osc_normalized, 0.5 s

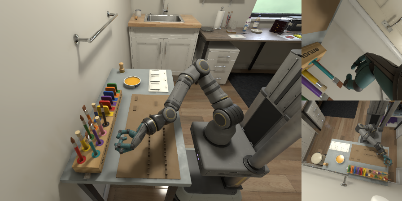R 549 191 149, 100 0 -3, 0 100 2, 9, tips 14 24 91, 14 55 92, 6 36 62. Base. Camera 424 461 577, 1 -75 -66, -100 -2 1

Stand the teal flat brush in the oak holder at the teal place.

[-0.089, 0.000, 0.055, 0.000, 0.000, 0.000, 0.79, 0.000, 0.000, 0.000, 0.000, 0.000, 0.000, 0.000, 0.000, 0.000, 0.000, 0.000, 0.000]
